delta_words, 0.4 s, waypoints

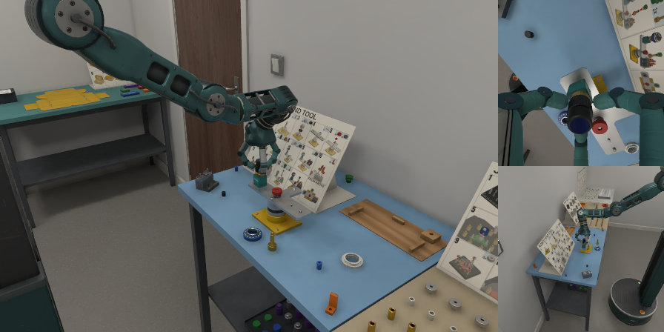R 27 538 1077, 1 100 0, 92 -1 -39, 37, tips 0 -27 136, 23 13 136, -23 13 136. Base. Camera 1529, -1 44 90, 100 2 0

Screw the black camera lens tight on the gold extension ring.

R left 1 up 1 ccw 7 close 1t500500500i500500500m500500500
